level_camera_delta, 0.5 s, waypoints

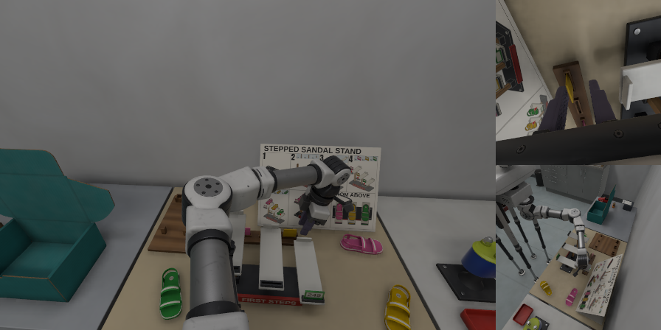R 177 580 515, -24 97 0, -4 -1 -100, 30. Base. Camera 672, 0 56 83, 100 0 0

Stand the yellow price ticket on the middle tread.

R468540522500501500500 B500500500
